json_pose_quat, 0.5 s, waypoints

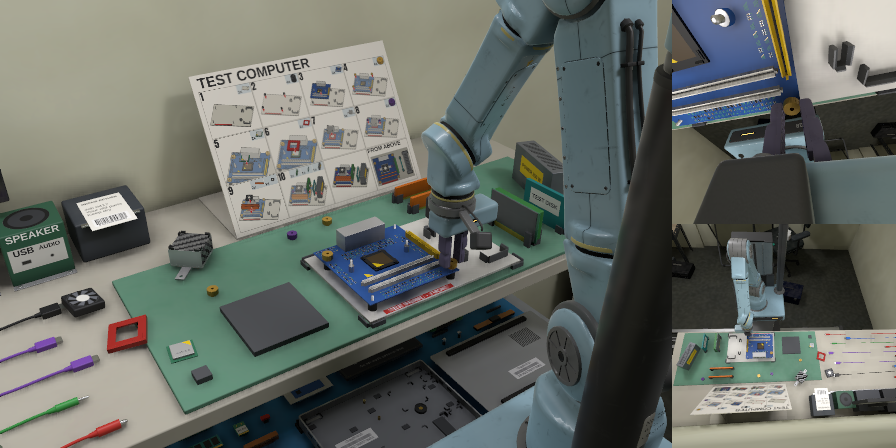R 381 -46 56, 0 0 -100, -4 -100 0, 16. Base. Camera -257 564 625, 73 -46 -50, -55 -84 -2
{"arm": {"position": [0.381, -0.046, 0.056], "rotation": [0.001, 1.000, -0.021, 0.001], "gripper": 0.016}, "base": [0.000, 0.000, 0.000]}

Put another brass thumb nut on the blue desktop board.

{"arm": {"position": [0.388, -0.051, 0.056], "rotation": [0.001, 0.842, -0.540, 0.000], "gripper": 0.007}}
